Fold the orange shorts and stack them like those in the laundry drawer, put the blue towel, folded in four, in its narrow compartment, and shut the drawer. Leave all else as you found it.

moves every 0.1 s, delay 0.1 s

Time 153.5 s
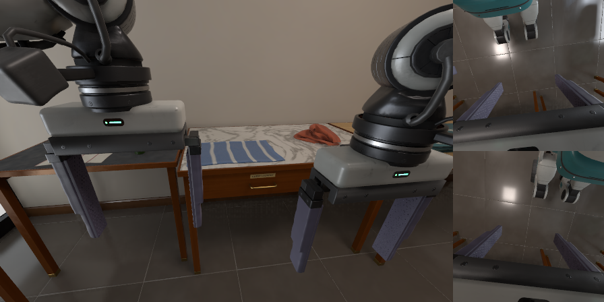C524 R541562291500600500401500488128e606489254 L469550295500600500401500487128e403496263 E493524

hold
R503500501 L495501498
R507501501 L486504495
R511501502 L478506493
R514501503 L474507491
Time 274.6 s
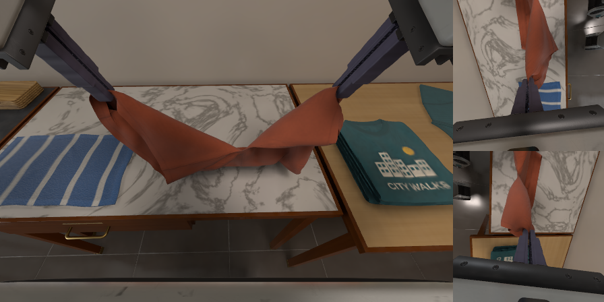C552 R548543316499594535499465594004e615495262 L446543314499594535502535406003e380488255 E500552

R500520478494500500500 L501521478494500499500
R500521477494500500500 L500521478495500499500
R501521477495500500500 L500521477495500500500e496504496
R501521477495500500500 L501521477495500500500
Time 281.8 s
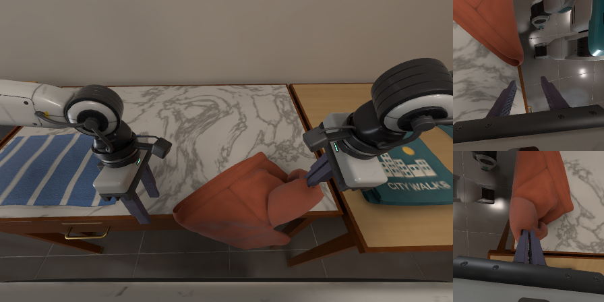C552 R549593300500599514498486599004e619511268 L450604290500598482502482402060e383514278 E500552

L512504536503502500500
L513504536503502500500
L512504536504502500500
L512505537504502500500e520500515
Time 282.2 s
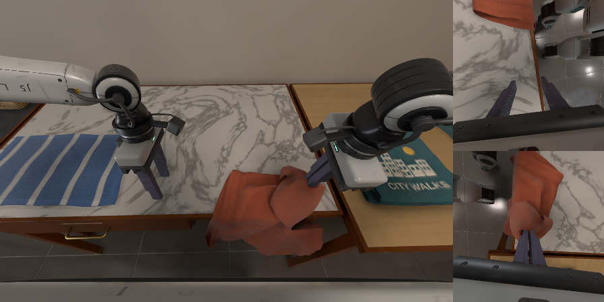C552 R549593300500599514498486599004e619511268 L455604305500599486499486401060e390514284 E500552

L512504537504502500500
L512504536503503499500
L512504536503503499500
L511504537504502500500
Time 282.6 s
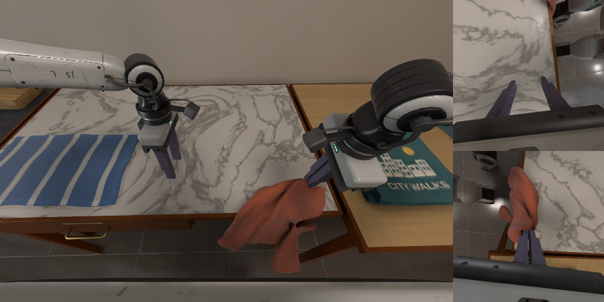C552 R549593300500599514498486599004e619511268 L460606321500599490495490401060e399516291 E500552

L512504536504502500500
L512504536504502500500
L512504536504502500500
L512504537504502499500
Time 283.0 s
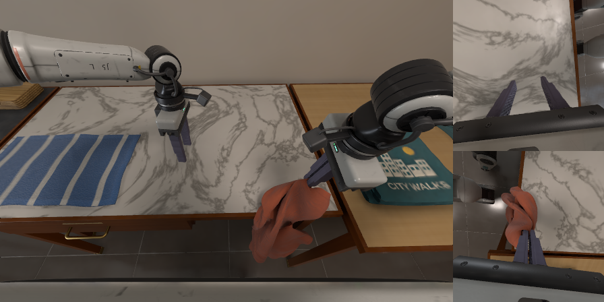C552 R549593300500599514498486599004e619511268 L465608336499600494492494400060e408519296 E500552

L512504537504502499500
L511503534503502500500
L507502520502502500500
L502501507
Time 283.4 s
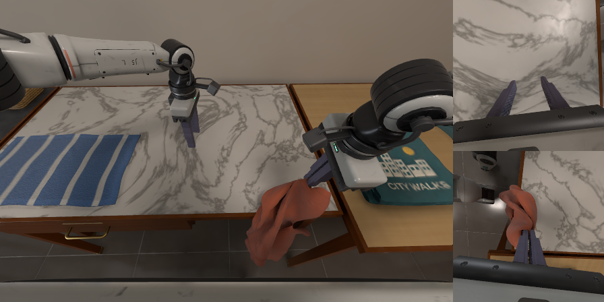C552 R549593300500599514498486599004e619511268 L470609352500600499489499401060e420524301 E500552

hold
hold
hold
hold
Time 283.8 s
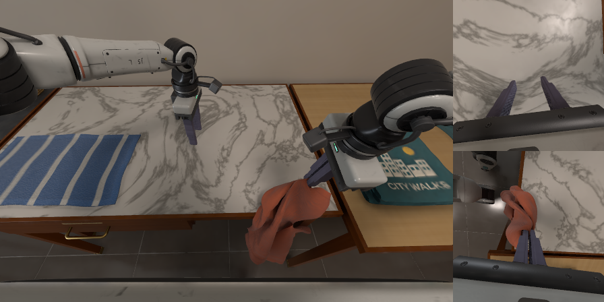C552 R549593300500599514498486599004e619511268 L471610354500600500488500401060e421524301 E500552

hold
hold
hold
hold
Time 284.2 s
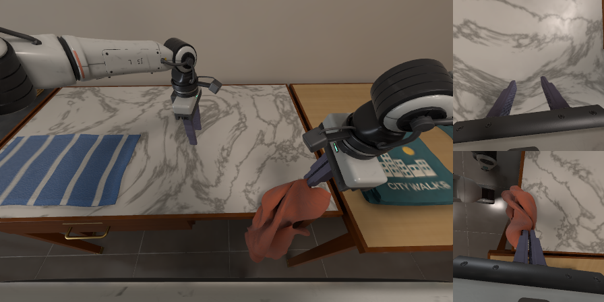C552 R549593300500599514498486599004e619511268 L471610354500600500488500401060e421524301 E500552

hold
hold
hold
hold
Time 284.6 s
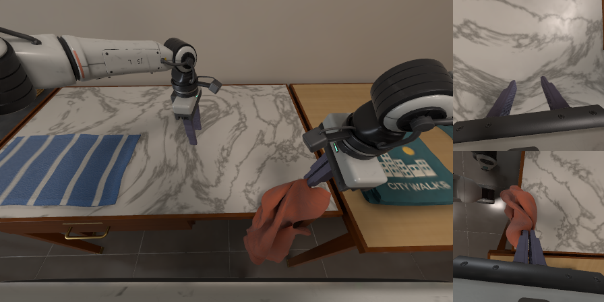C552 R549593300500599514498486599004e619511268 L471610354500600500488500401060e421524301 E500552

hold
hold
hold
hold
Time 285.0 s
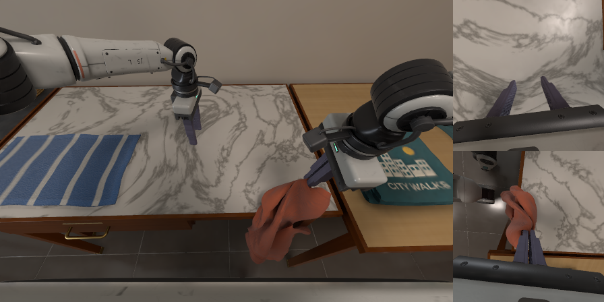C552 R549593300500599514498486599004e619511268 L471610354500600500488500401060e421524301 E500552

hold
hold
hold
hold
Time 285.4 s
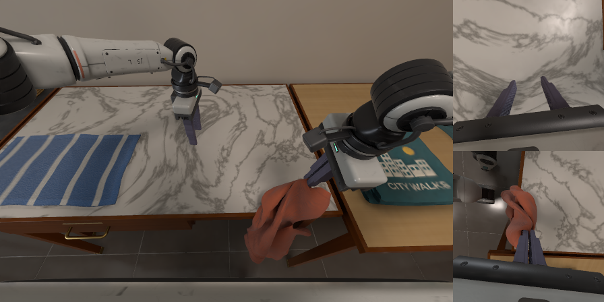C552 R549593300500599514498486599004e619511268 L471610354500600500488500401060e421524301 E500552

hold
hold
hold
hold
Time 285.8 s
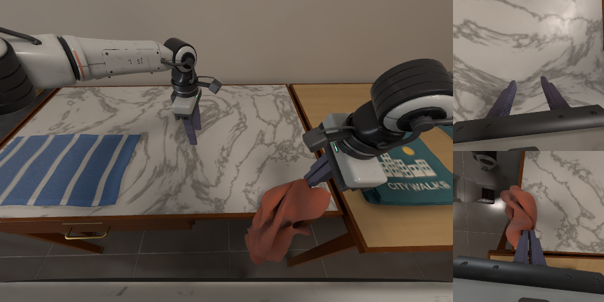C552 R549593300500599514498486599004e619511268 L471610354500600500488500401060e421524301 E500552

hold
hold
hold
hold
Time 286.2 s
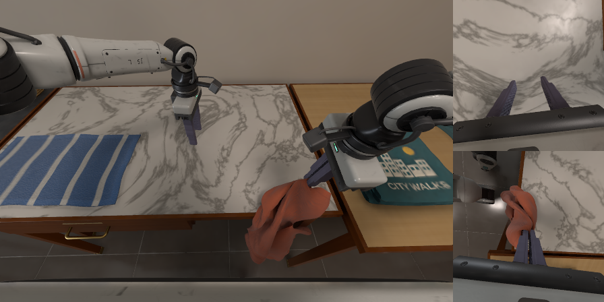C552 R549593300500599514498486599004e619511268 L471610354500600500488500401060e421524301 E500552

hold
hold
hold
hold
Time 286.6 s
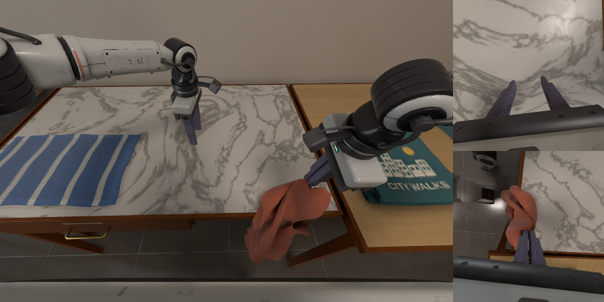C552 R549593300500599514498486599004e619511268 L471610354500600500488500401060e421524301 E500552

hold
hold
hold
hold
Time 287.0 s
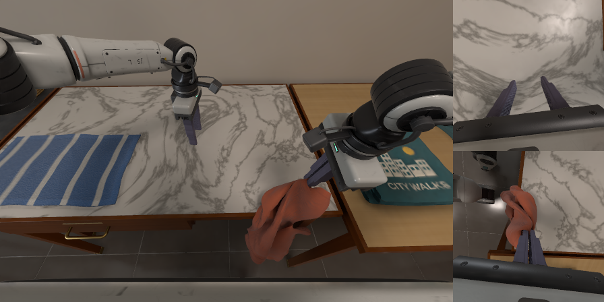C552 R549593300500599514498486599004e619511268 L471610354500600500488500401060e421524301 E500552

hold
hold
hold
hold
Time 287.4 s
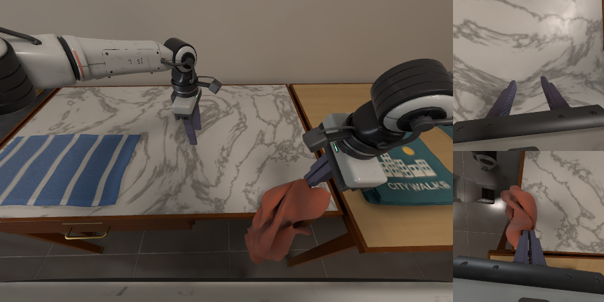C552 R549593300500599514498486599004e619511268 L471610354500600500488500401060e421524301 E500552

hold
R498483502 L497498497500499500503
R497466504 L493497495500499500505
R496459505 L491496493e489492496
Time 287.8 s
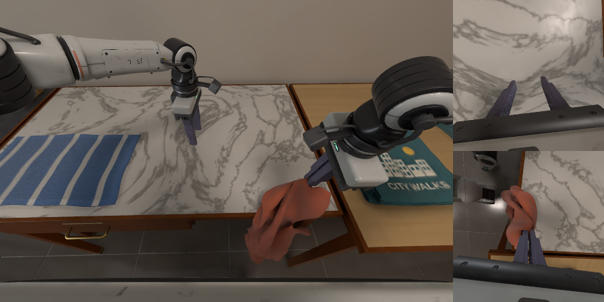C552 R548590300500599514498486599004e619510267 L470609353500600500488500401060e420524301 E500552

R496460505501500500500 L490496492500499500505
R496460505 L489494492
R496460505e494482496 L488494492500499500500
R495460505501500500500e493481496 L487494491500499500500
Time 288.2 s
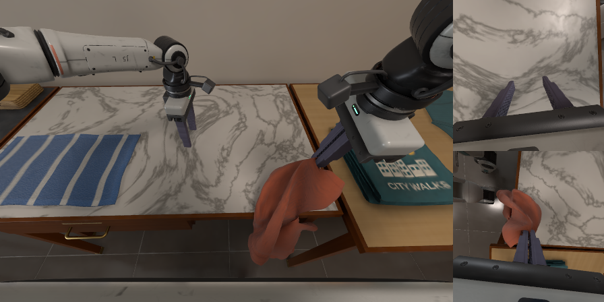C552 R547573302500599515498485599004e617504266 L466607350500600500490500401068e414521299 E500552

R496461505e493484497 L486493490500499500505
R496461505e493486499 L486493489500499500500
R496461506501500500500e492485499 L485493488500498500500
R494463510503500500500e490484499 L484492488
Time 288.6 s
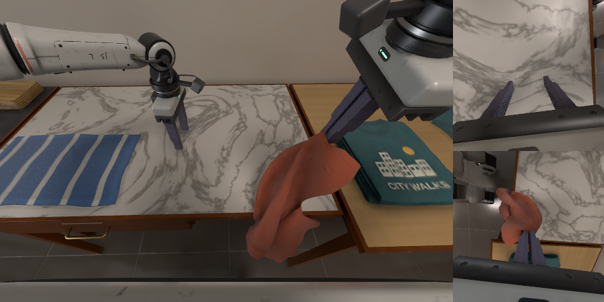C552 R545556304499599516498484599004e614496264 L460604346500600501491501400073e407518296 E500552

R491464514505500500500 L484492488499499500505
R490465517506500500500 L484492488499498500500
R490465517506500501500 L483492487500498500503
R490465517506500501500 L482491487
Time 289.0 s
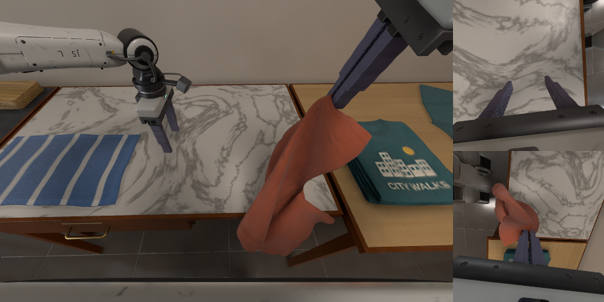C552 R542540310500597522498478597004e609490265 L453601341500600500494500400078e399515291 E500552

R490465517506500500500 L483491487500499501500
R490465517506500500500e484484500 L483492487499498501500
R490465517507500500500e484484498 L483492488499498500505
R490464516507500500500e484485499 L483492488
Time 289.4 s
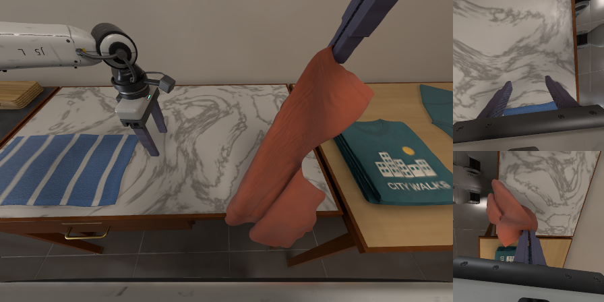C552 R538525317499595530498470595004e602484266 L446597335500600501496501400081e391513285 E500552

R490464516507500501500e483487501 L483492488500498500503
R490465517506500501500e482487501 L484492488
R490466517506500500500 L485492488
R489471518507500500500 L485493489500499500500
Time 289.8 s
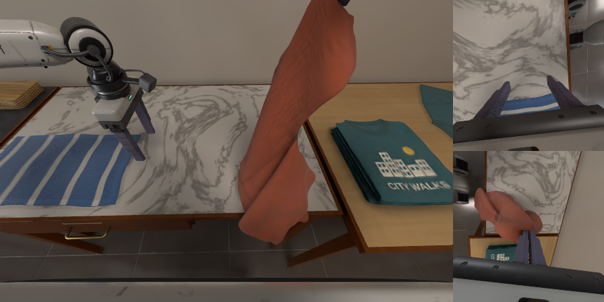C552 R533510324499592538498462592004e595478266 L438594330500600501499501400089e384512279 E500552

R488476518507500500500 L486494489500498500505
R488478518507500500500 L487494490
R488478518507500501500 L488494491499499500503
R488479519507500501500 L489494492
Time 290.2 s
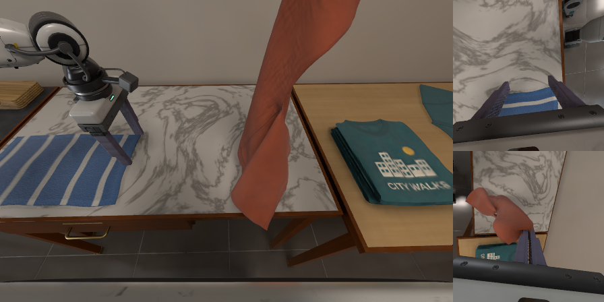C552 R528499332499589546498454589004e586474268 L432591325500600501500501400094e379512273 E500552

R488479519506500501500 L490495492500499500500
R488478518506500500500 L491496493
R489480516506500500500 L492496494500499500500
R493487510505500500500
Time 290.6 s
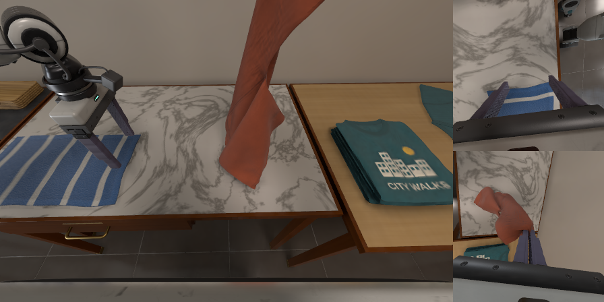C552 R523489340499585553498447585004e578471269 L428589322500600501502501400097e375513268 E500552

L499499499500500501503
L500500500
hold
hold
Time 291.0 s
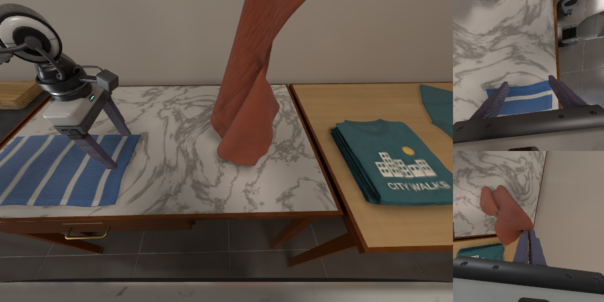C552 R521486343499582557498443582004e575471269 L427588321500600501502501400097e374513267 E500552

hold
hold
hold
hold
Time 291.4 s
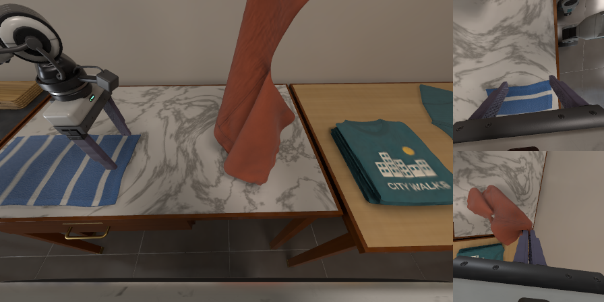C552 R521486343499582557498443582004e575471269 L427588321500600501502501400100e374513267 E500552

hold
hold
hold
hold
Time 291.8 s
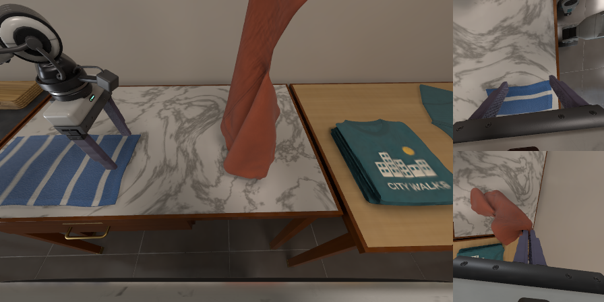C552 R521486343499582557498443582004e575471269 L427588321500600501502501400100e374513267 E500552

R500499500
hold
hold
hold
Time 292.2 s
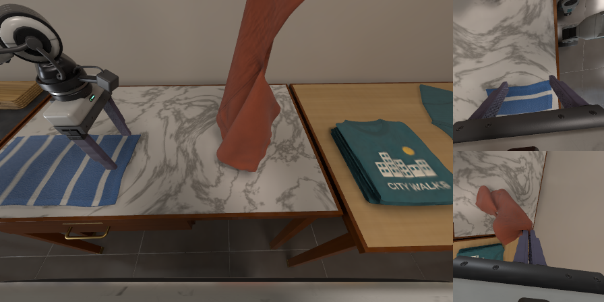C552 R521486343499582557498443582004e575471269 L427588321500600501502501400100e374513267 E500552

hold
hold
hold
hold
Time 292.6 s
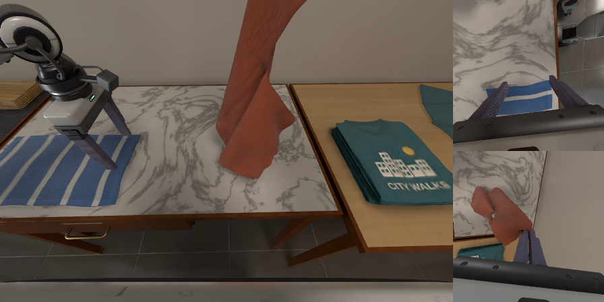C552 R521486343499582557498443582004e575471269 L427588321500600501502501400100e374513267 E500552

hold
hold
hold
hold
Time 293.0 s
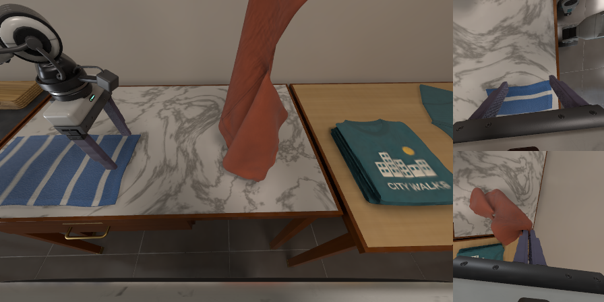C552 R521486343499582557498443582004e575471269 L427588321500600501502501400100e374513267 E500552

hold
hold
hold
hold
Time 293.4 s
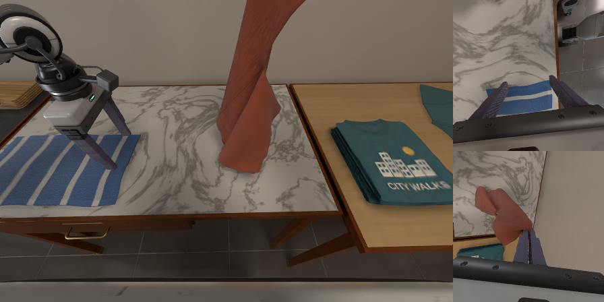C552 R521486343499582557498443582004e575471269 L427588321500600501502501400100e374513267 E500552

hold
hold
hold
hold
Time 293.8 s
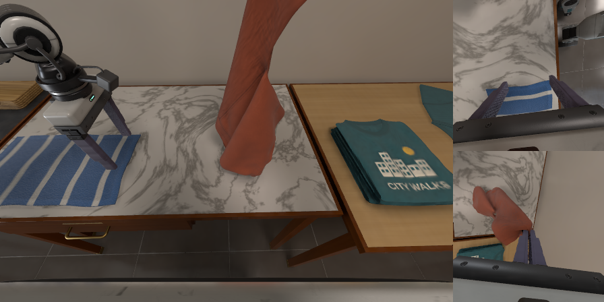C552 R521486343499582557498443582004e575471269 L427588321500600501502501400100e374513267 E500552

hold
hold
hold
hold
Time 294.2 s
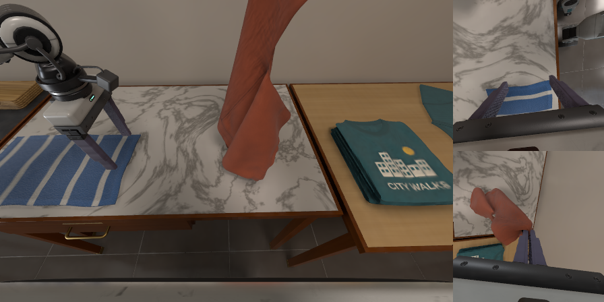C552 R521486343499582557498443582004e575471269 L427588321500600501502501400100e374513267 E500552

hold
hold
hold
hold
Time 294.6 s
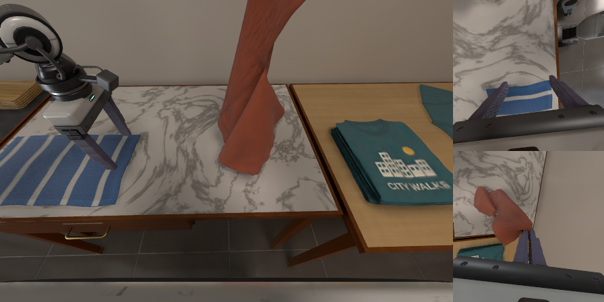C552 R521486343499582557498443582004e575471269 L427588321500600501502501400100e374513267 E500552

hold
hold
hold
hold
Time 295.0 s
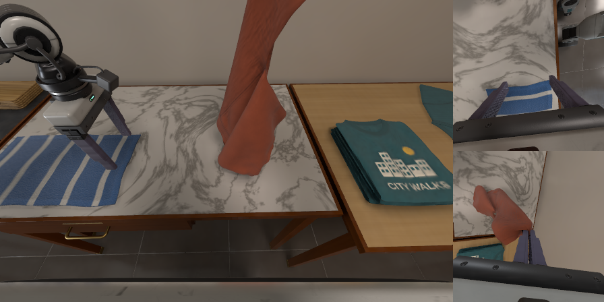C552 R521486343499582557498443582004e575471269 L427588321500600501502501400100e374513267 E500552

hold
hold
hold
hold
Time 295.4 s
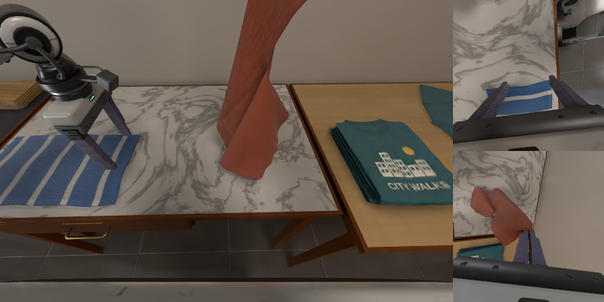C552 R521486343499582557498443582004e575471269 L427588321500600501502501400100e374513267 E500552

hold
hold
hold
hold
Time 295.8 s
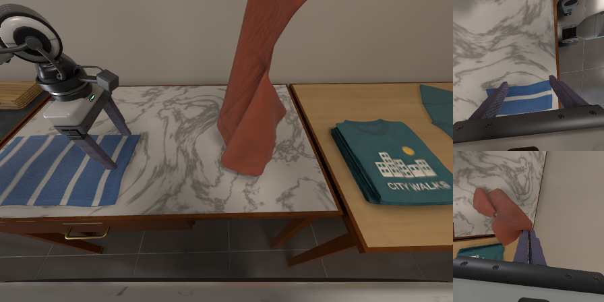C552 R521486343499582557498443582004e575471269 L427588321500600501502501400100e374513267 E500552

hold
hold
hold
hold
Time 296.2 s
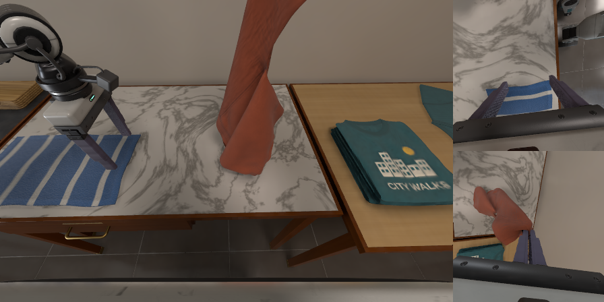C552 R521486343499582557498443582004e575471269 L427588321500600501502501400100e374513267 E500552

hold
hold
hold
hold
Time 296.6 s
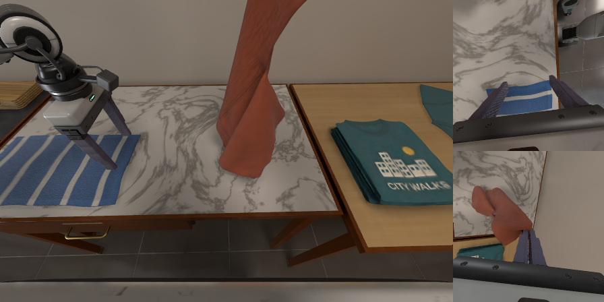C552 R521486343499582557498443582004e575471269 L427588321500600501502501400100e374513267 E500552

hold
hold
hold
hold
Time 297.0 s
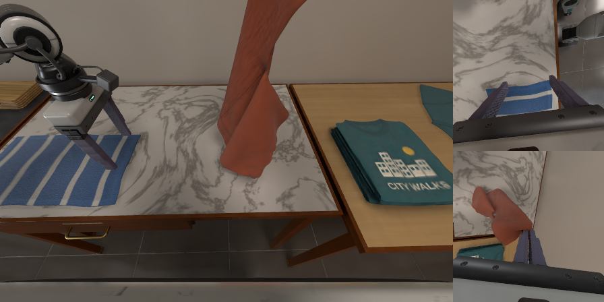C552 R521486343499582557498443582004e575471269 L427588321500600501502501400100e374513267 E500552

hold
hold
hold
hold
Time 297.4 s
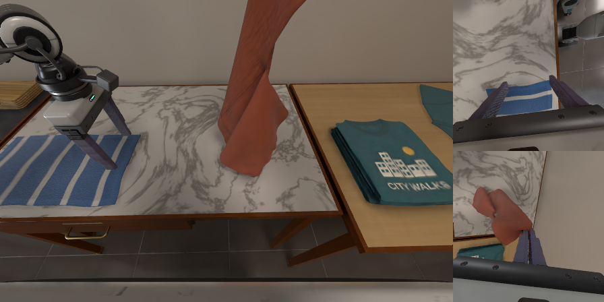C552 R521486343499582557498443582004e575471269 L427588321500600501502501400100e374513267 E500552

hold
hold
hold
hold
